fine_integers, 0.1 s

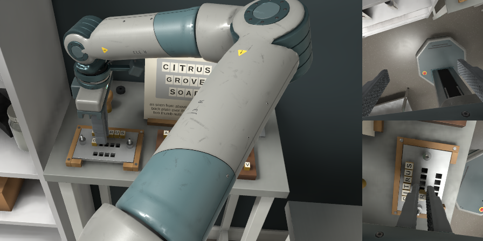R 549 -79 953, 0 0 -100, -99 -14 0, 14. L 331 162 1233, 0 0 -100, 0 -100 0, 128. Camera 6 -332 1611, 69 9 -72, 19 -98 6
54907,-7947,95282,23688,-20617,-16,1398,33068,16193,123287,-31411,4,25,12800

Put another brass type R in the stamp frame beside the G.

55017,-7930,94929,23715,-20642,-4,706,33071,16156,123291,-31419,-35,29,12800
